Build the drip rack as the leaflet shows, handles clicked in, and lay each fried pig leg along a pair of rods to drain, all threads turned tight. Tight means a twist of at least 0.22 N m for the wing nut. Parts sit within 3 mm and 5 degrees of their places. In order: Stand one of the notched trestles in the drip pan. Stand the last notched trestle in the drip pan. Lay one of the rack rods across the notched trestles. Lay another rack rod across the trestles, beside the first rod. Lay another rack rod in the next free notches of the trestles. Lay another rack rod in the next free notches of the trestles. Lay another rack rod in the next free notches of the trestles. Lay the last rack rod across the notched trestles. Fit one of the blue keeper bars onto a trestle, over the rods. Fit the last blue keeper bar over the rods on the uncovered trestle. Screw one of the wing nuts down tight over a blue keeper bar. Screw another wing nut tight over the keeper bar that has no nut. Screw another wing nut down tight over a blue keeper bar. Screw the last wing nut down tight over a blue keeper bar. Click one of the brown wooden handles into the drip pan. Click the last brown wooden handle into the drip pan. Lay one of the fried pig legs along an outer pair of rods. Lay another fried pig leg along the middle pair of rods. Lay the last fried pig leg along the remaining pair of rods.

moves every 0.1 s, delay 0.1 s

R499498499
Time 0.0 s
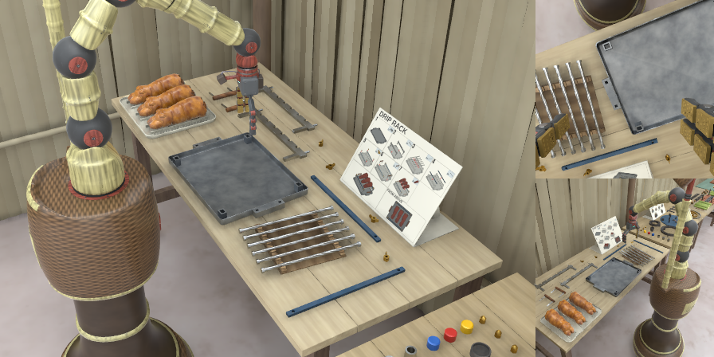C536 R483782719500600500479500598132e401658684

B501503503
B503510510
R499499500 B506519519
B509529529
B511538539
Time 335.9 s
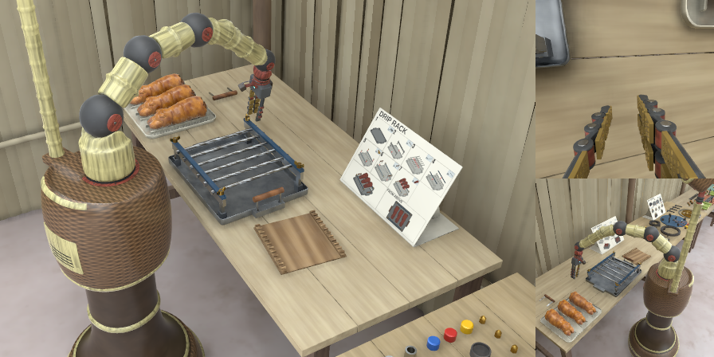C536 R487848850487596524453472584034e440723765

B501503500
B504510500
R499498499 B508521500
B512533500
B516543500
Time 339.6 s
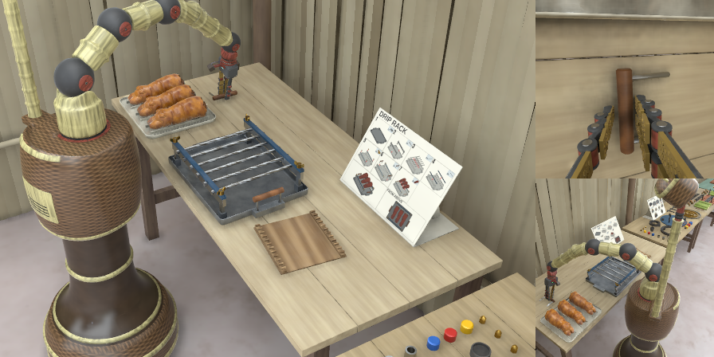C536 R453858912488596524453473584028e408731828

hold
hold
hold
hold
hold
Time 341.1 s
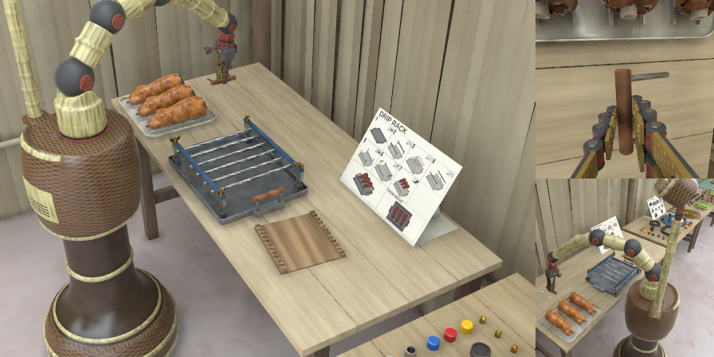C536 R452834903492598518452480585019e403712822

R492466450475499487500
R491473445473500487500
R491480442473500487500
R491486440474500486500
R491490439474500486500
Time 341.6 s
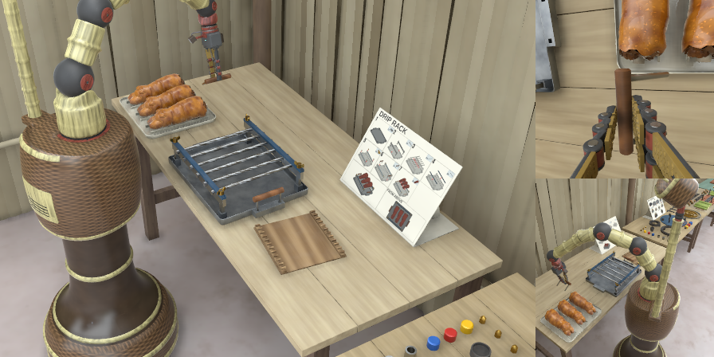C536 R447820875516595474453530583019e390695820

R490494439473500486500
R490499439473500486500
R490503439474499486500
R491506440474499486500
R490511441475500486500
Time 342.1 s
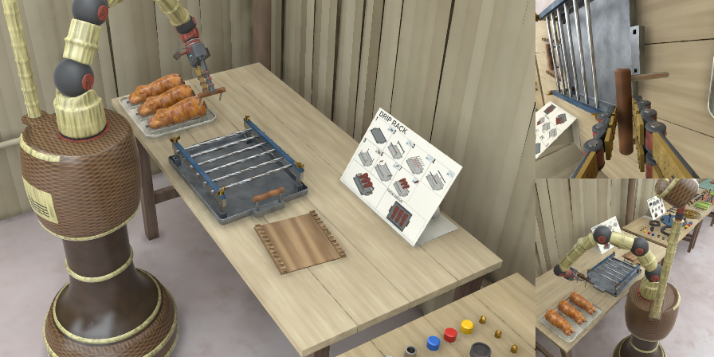C536 R443819843538567436467575558019e383696822

R490517443477500487500
R491521450482500490500
R493524459490500494500
R495525470496500498500
R496523482
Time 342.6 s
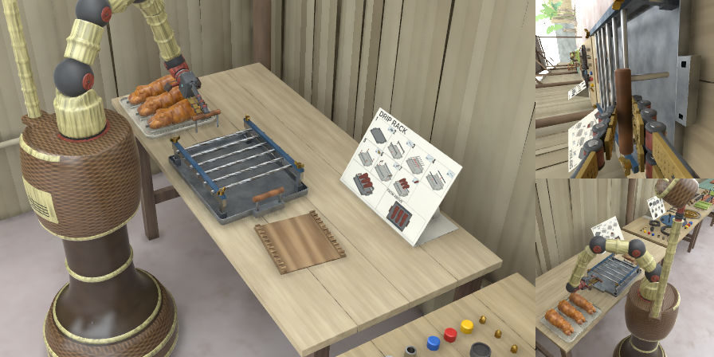C536 R439831817548536420482593532019e384712829

R498517491
hold
hold
hold
hold
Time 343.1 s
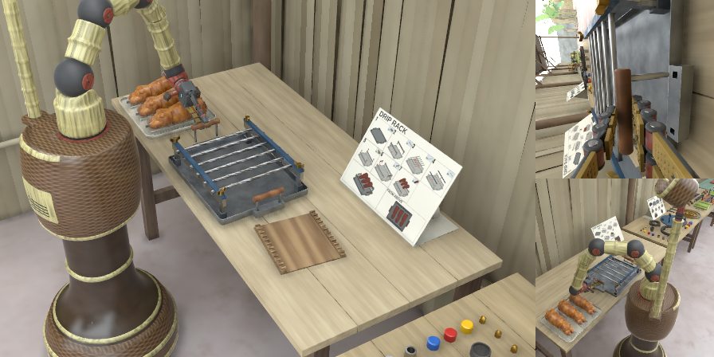C536 R438837814548536420482593531019e385717830

hold
R501505499499499499500
R502510499
R501507498
R501501499500500499500
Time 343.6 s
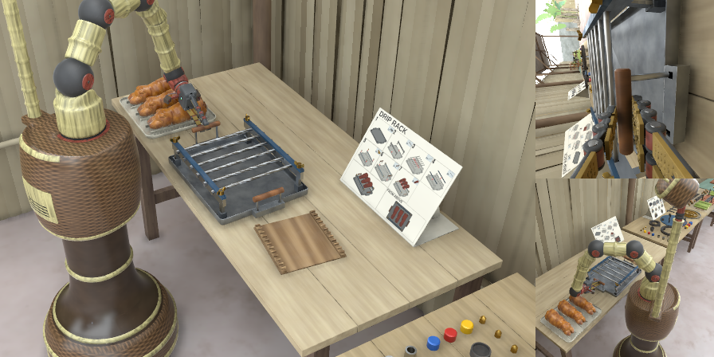C536 R439840814549535420483594530019e386720831

hold
hold
hold
R500501499
R500504498
R500505498
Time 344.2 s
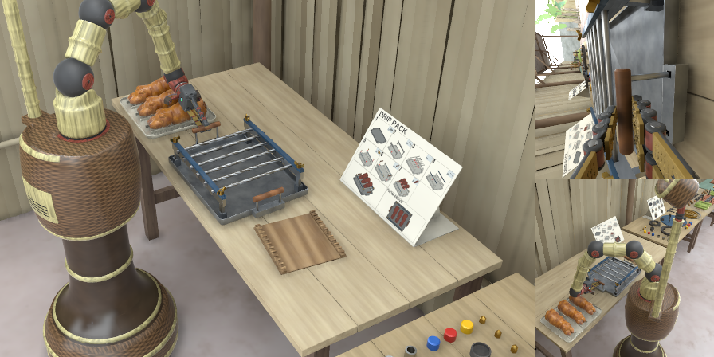C536 R439840814549534420483594530019e386721831

R500504499
R500502499
hold
hold
R500498498
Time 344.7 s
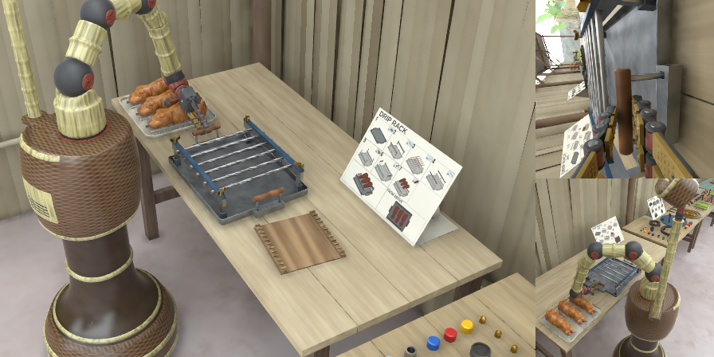C536 R439843814549534420483594530019e386723832

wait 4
R499498499
hold
R500498498
hold
R500500498
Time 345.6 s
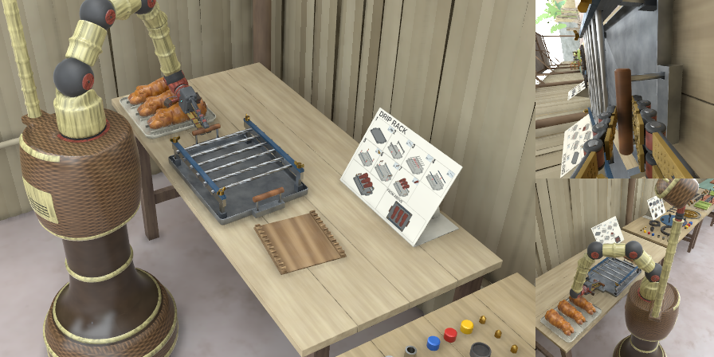C536 R439842814549534420484594530019e386723832

R500503498500500501500
R500506498
R500507498
R500506498
R500507498
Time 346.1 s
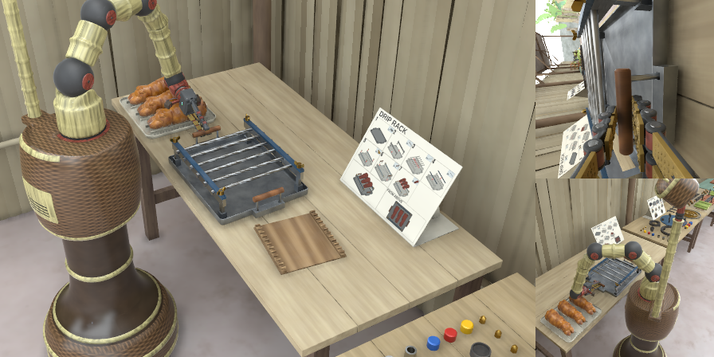C536 R439845814549534420483594530019e386725833

R500508498
R500508497
R500506497
R500502497
R500499497
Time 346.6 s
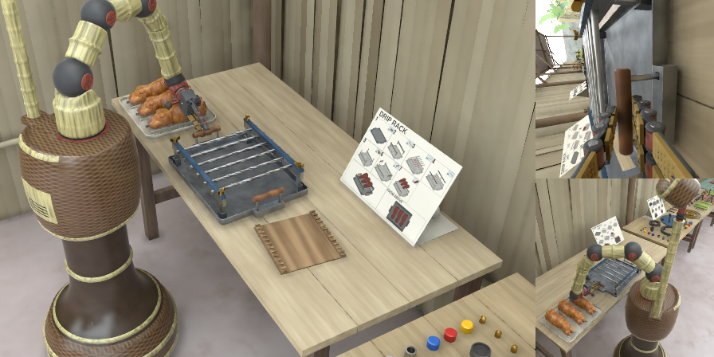C536 R439845814549533419484594529019e387727833

R499497498
hold
R499496498
hold
hold
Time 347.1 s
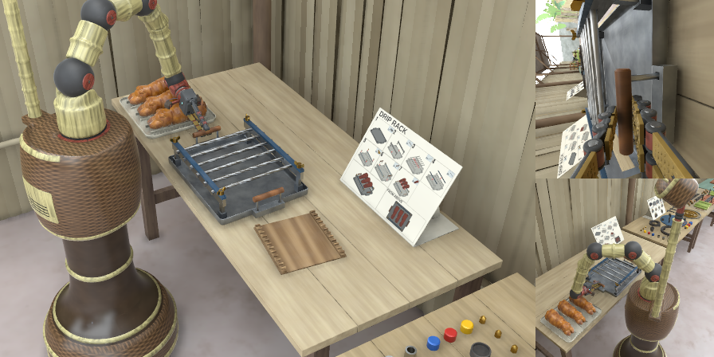C536 R439845814549535420483594530019e386725832

R499497498500500500515
hold
hold
hold
hold
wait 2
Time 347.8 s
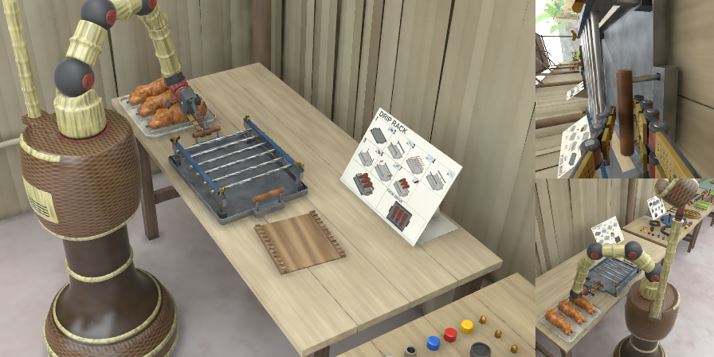C536 R439844814549535420483594530027e386724832

hold
R498495505
R491488515
R486480522505501503500
R484474524514502507500
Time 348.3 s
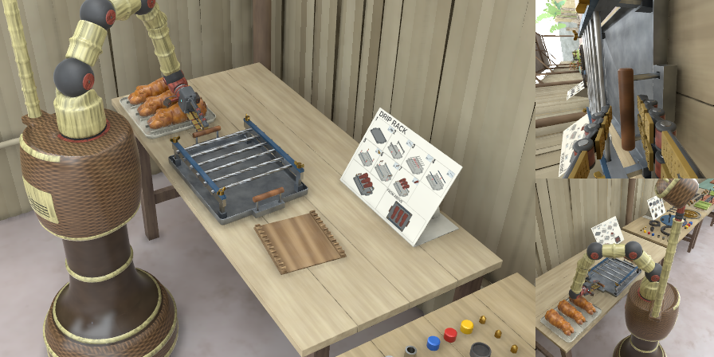C536 R437842817549535420483594530034e384723833

R484473524520502511500
R483478523523502513500
R483484524524503513500
R482487526524503513500
R481490528524502513500
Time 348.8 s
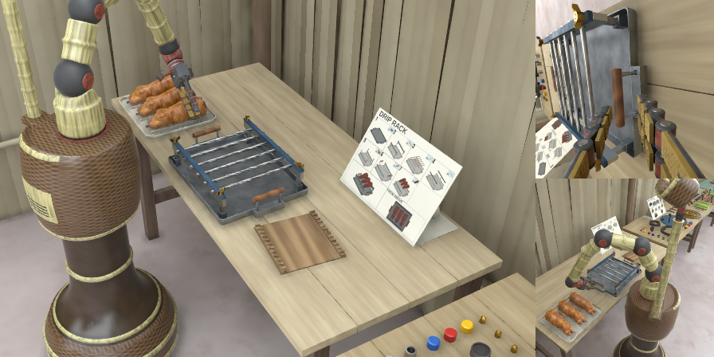C536 R427831830537568437468573560034e377697822

R480492529524502513500
R480494528524503513500
R480496528525503513500
R480499528525502512500
R480502528523502511500
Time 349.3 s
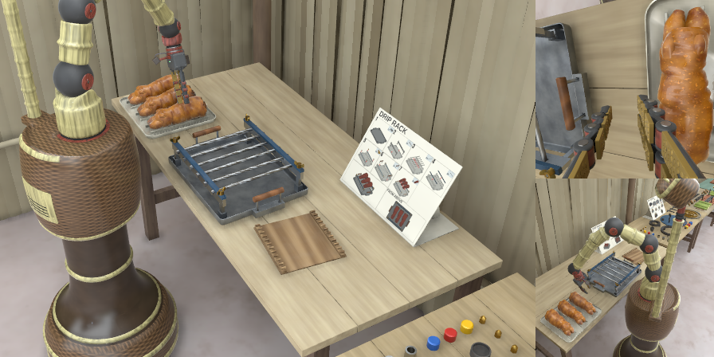C536 R416828846515595472457531585034e375681807

R484505524519502509500
R489510517512502506500
R494509509506501503500
hold
R500499499
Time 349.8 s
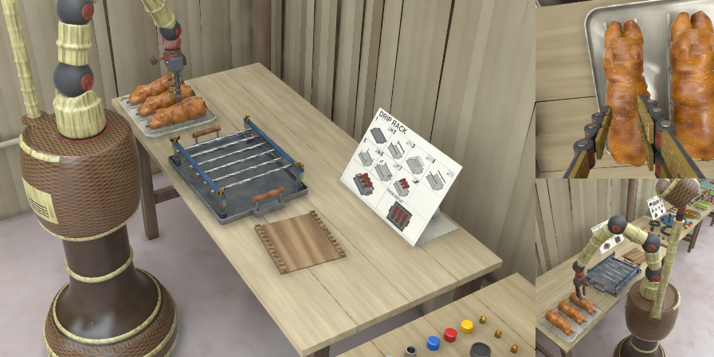C536 R408832857501600499457502590034e375679804

hold
hold
R500499499500500500540
R500499499500500500540
R500498499500500500540
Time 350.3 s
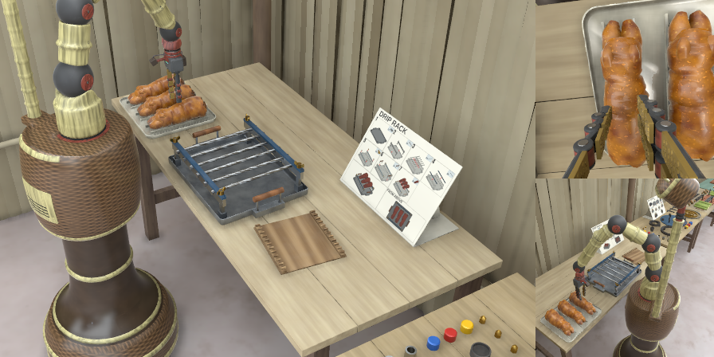C536 R408832857501600500457501590034e376679804

R500498499501500500540
R500498499501500500540
R500499498500500500540
R500499498500500500540
R500498499500500500536
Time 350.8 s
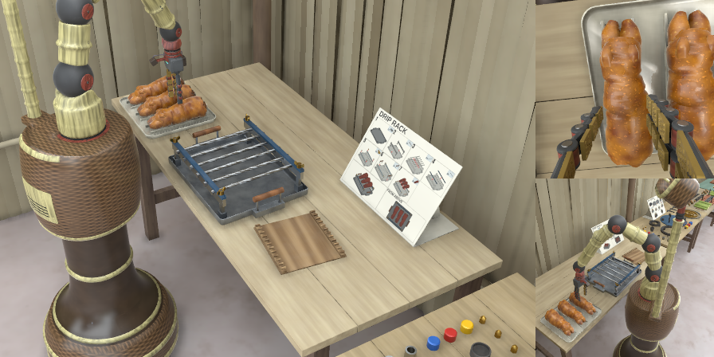C536 R408832857501600500457500590062e376679804

R500498499
hold
hold
hold
R500504498
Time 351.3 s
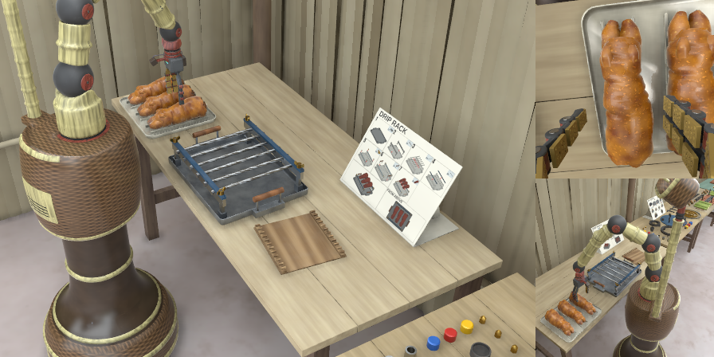C536 R408832857501600500457501590098e375679804

R499515498
R499526498500500501500
R499534499
R500534499
R500530498
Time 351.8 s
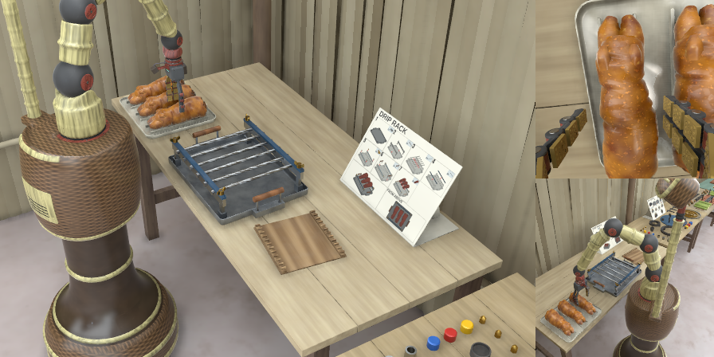C536 R408843857500600499457501590098e379686809

R499524498
R499518498
R500511499
hold
hold
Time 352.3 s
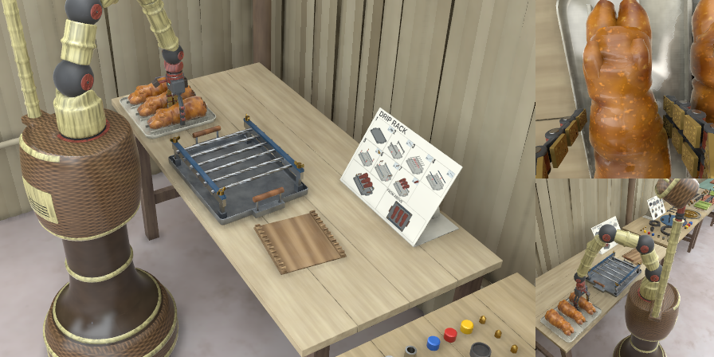C536 R408856857500600499457501590098e382695815

hold
R500499498
R500499499500500500473
hold
hold
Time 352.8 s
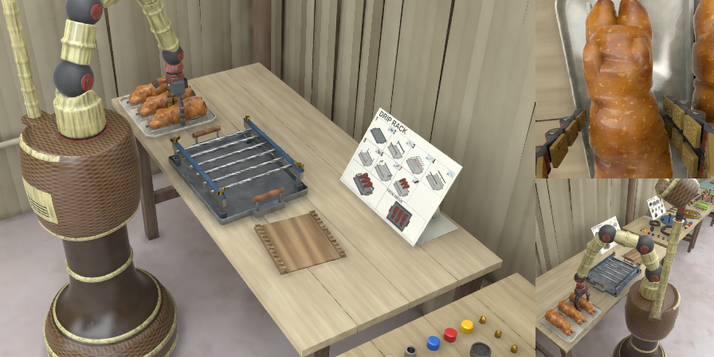C536 R408857857500600500457500590098e383695815

hold
hold
hold
hold
hold
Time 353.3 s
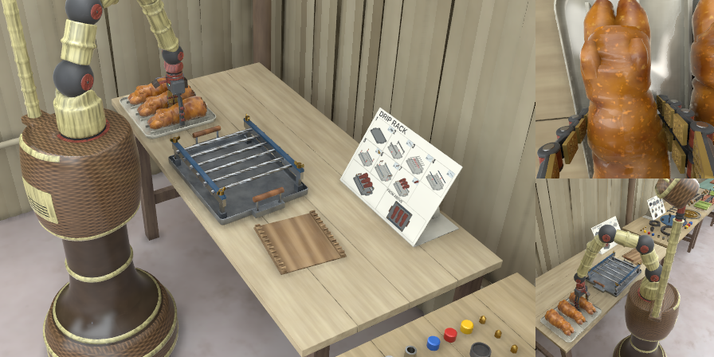C536 R407856858500600500457500590079e382695815

hold
hold
hold
hold
R501491497500501500495
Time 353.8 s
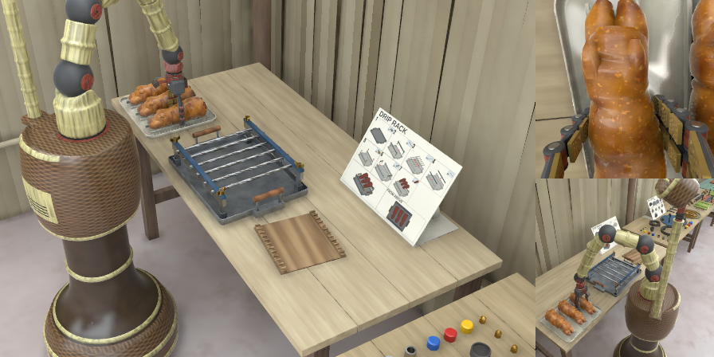C536 R407856858500600500456500590075e382695815

R501475497
R505458492
R512445482
R519447469
R527457458
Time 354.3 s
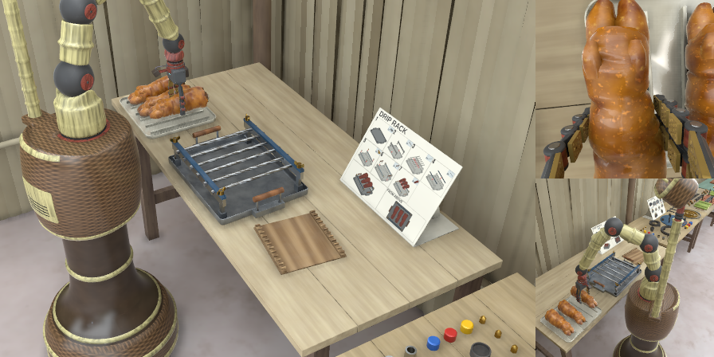C536 R411839852500600500457500590075e380684806

R531468451499500500500
R534475449
R534479447498499499500
R533483446
R534485445
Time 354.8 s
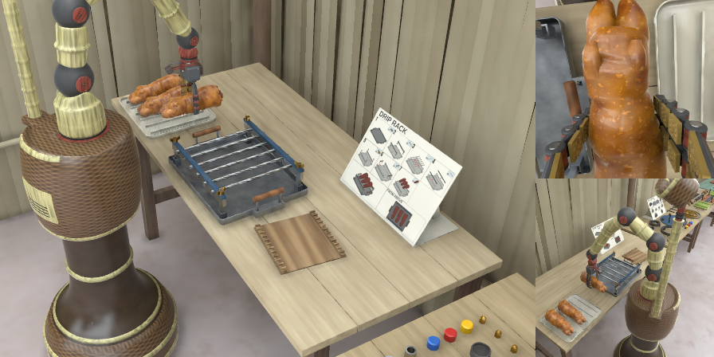C536 R428826825500600499456500590074e382673786

R534488444498500498500
R535490444
R535492445
R535493445
R535494444498499498500
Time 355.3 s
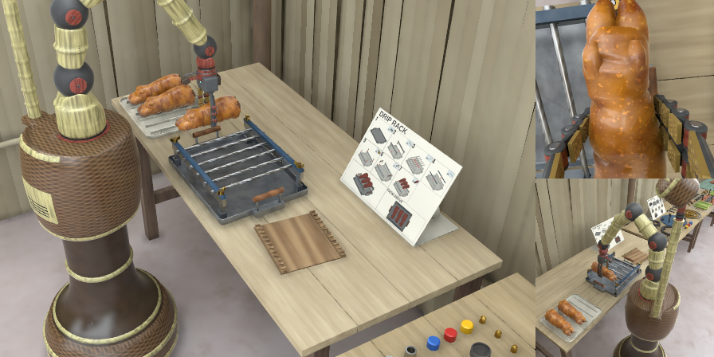C536 R447822796500600498456502590074e389670771

R534495444
R534496445
R534498445498500498500
R534500444
R533501445
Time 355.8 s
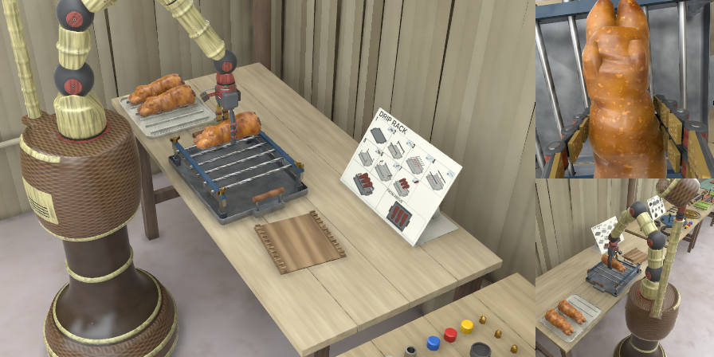C536 R466823766501600497455503589074e398673758

R533501447498499498500
R530503452
R525504458
R519505467
R514506476
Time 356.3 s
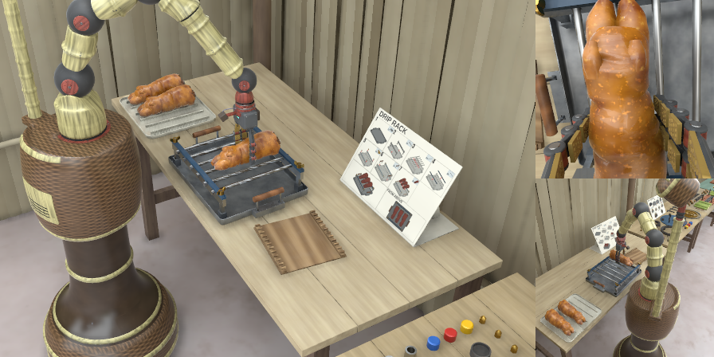C536 R482827740501600495455505589074e410680746

R509504486
R504499494
hold
hold
hold
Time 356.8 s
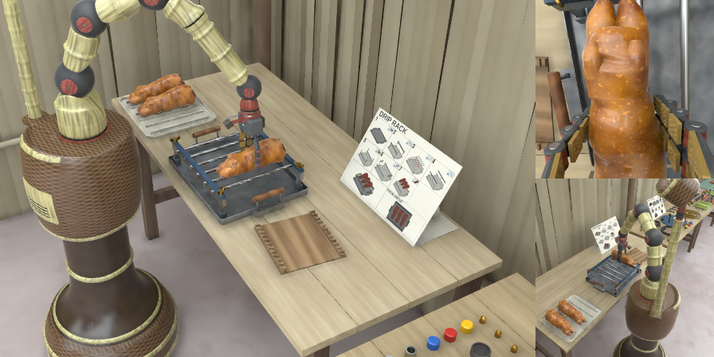C536 R486829735502600495455506589074e413683743

hold
R499497500
R499496501
hold
hold
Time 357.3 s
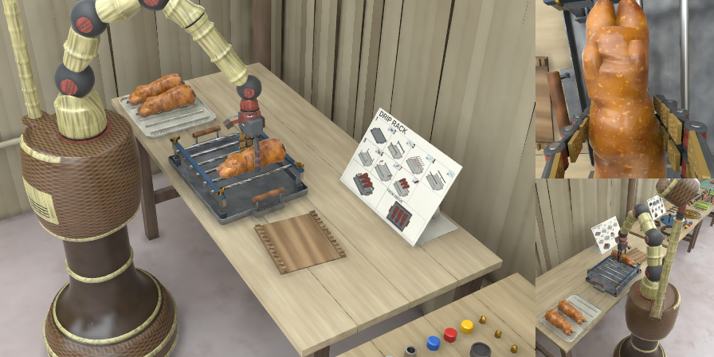C536 R486829736502600495455506589074e414683743

R498496500
hold
R498497500
R498502501502501498500
R498507502504502497500
R498509502504502498500
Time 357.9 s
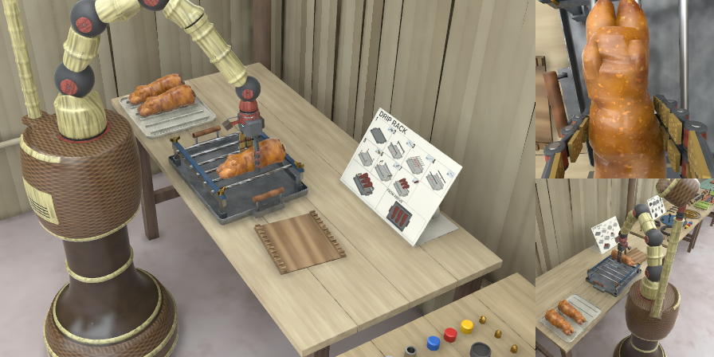C536 R486831736504600497456505590074e414683743

R499508501502501498500
R498507501501501499500
R498505501
R498501500
hold
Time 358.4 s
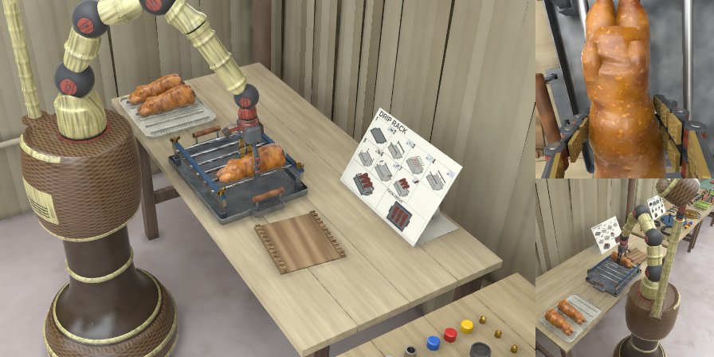C536 R486836737505600500457503590074e416686742

hold
R498501500500501500524
hold
hold
hold
R498498500
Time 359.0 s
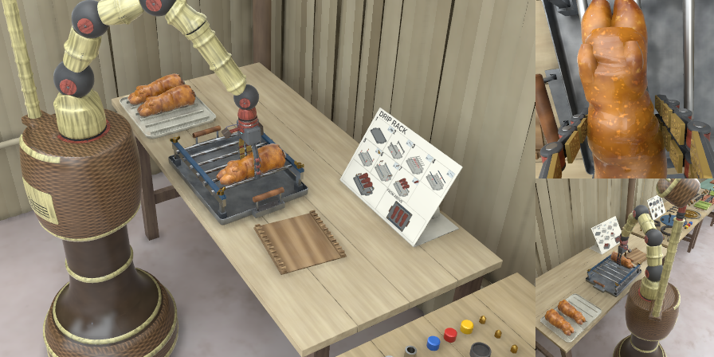C536 R486837737505600500457503590081e416687741

R498498500
hold
hold
R499489500
R498473500
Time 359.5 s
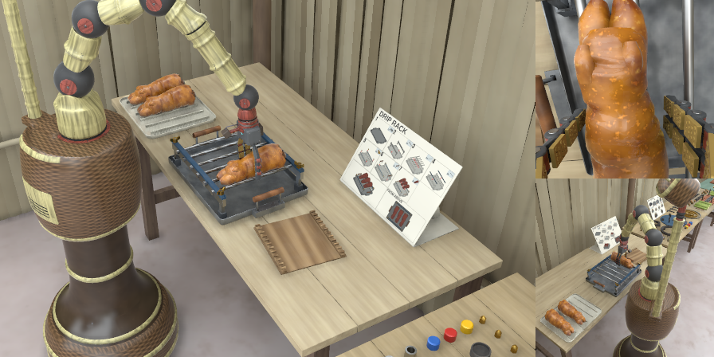C536 R486837737505600500457503590098e416687741

R494459505
R487451515
R479457529
R473471543
R468484552
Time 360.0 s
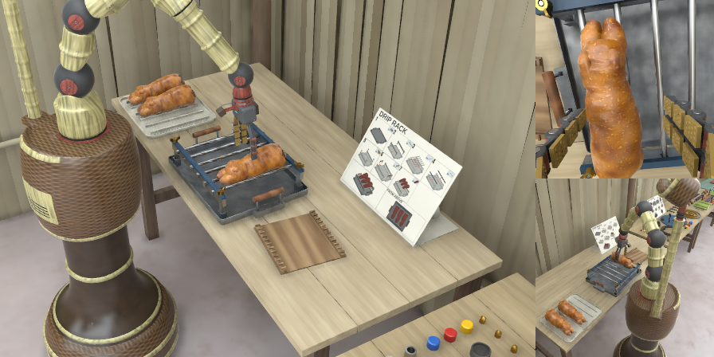C536 R481817743506600500457503590098e403674746

R467490555
R466493555
R465496555501500502500
R464498555
R465499556
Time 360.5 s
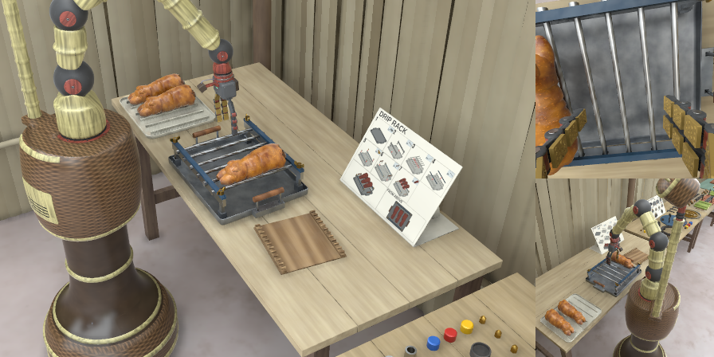C536 R463812772505600499458503590098e390667758

R465500556
R465501556501499502500
R465502556
R466503556
R465503556501500501500
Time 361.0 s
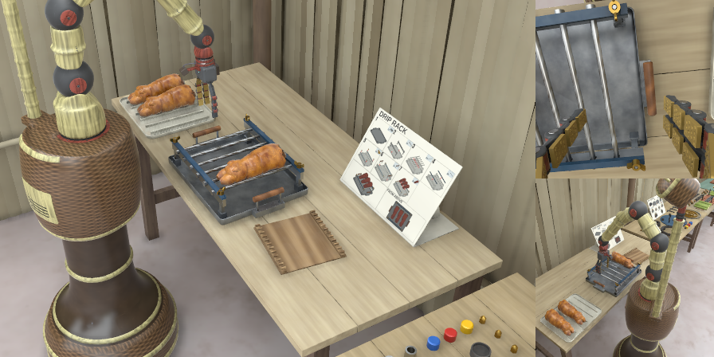C536 R444813802504600498457503590098e381665770

R465504555501500502500
R466505555
R466507555
R466507555
R466508555502500502500
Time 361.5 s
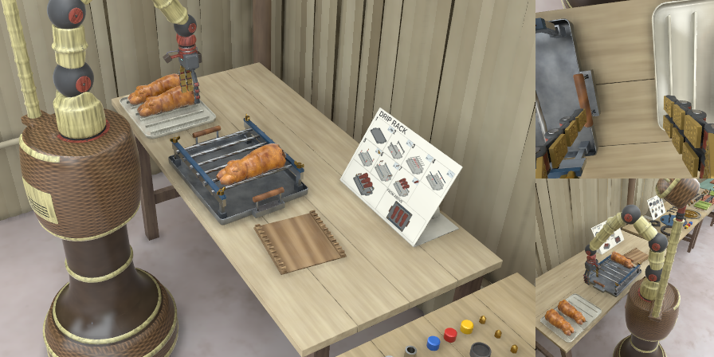C536 R425816832503600498457503590098e376668784

R467509555
R467511554
R467512553501500502500
R468514551
R471515546
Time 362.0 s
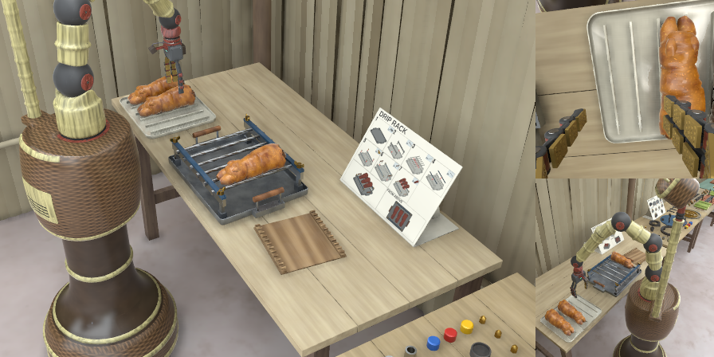C536 R406822862501600498457502590098e372675802

R476516539
R482516530
R488517519
R493513510
R497506503
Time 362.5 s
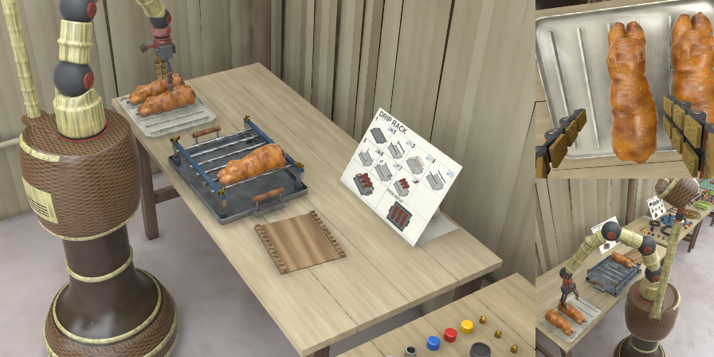C536 R394831881500600498457502590098e369684816

hold
hold
hold
hold
hold
R501499498
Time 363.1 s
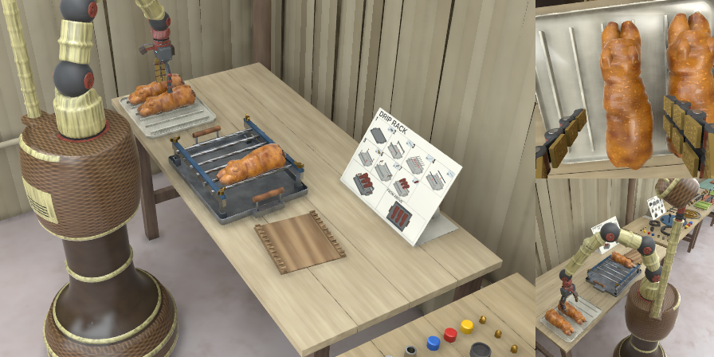C536 R393833882500600499457501590098e369685817

hold
hold
hold
R500514499
R499532499
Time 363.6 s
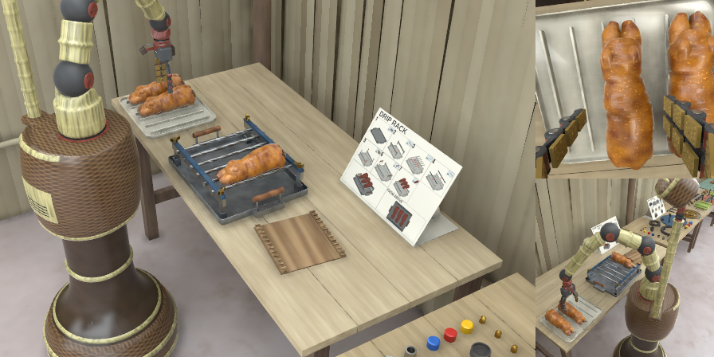C536 R394833882500600499457500590099e369686817

R499542498
R500541499
R500534498
R499524497
R499512498
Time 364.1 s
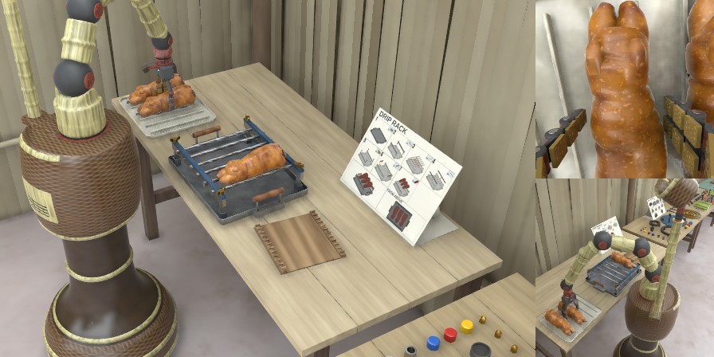C536 R394855882500600498457501590098e372699826

R500502499
hold
R500498498501500500500
hold
hold
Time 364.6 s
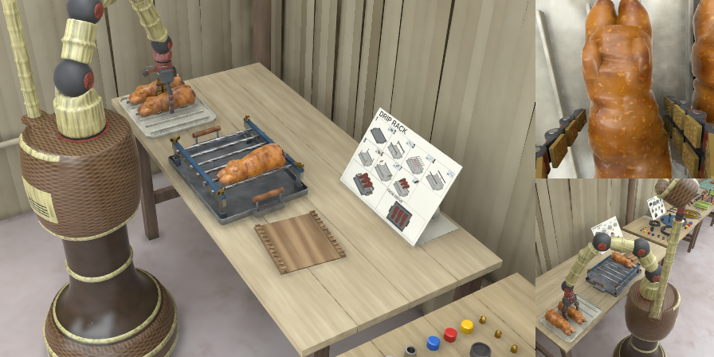C536 R393857882500600500457500590098e373701827

hold
hold
R500498499500500500473
hold
hold
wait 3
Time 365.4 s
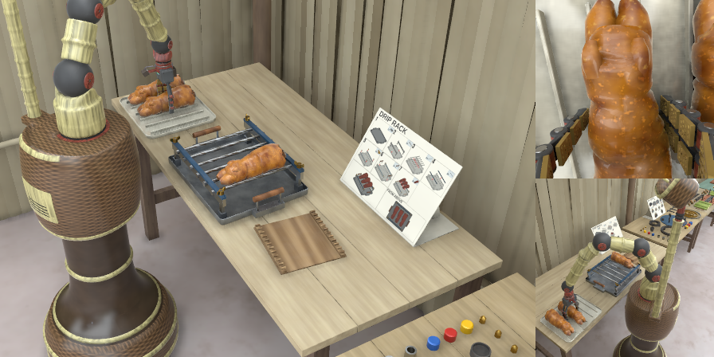C536 R393857882500600500457500590087e373701827

hold
hold
hold
hold
R501491498
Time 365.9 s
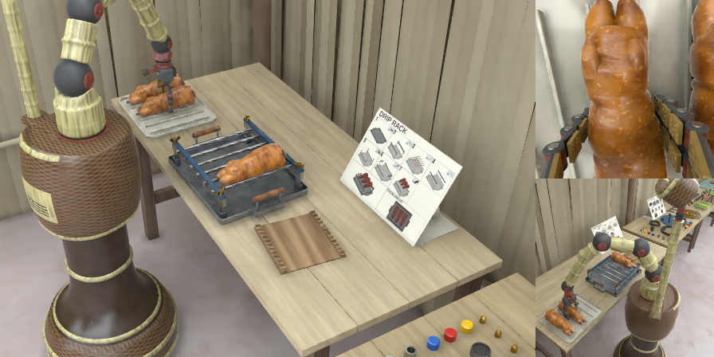C536 R393856883500600500457500590076e373701827

R501476497500500500494
R507461490
R515452476
R523457462
R528466454499500499500
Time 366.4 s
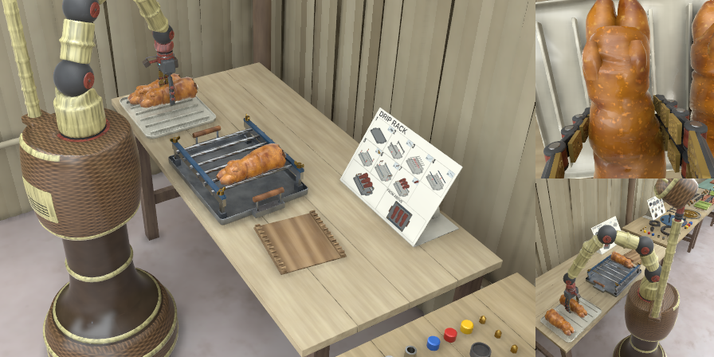C536 R398841875500600501457499590074e372690819

R531475449
R532480449
R532483448498500499500
R532484447
R532486446
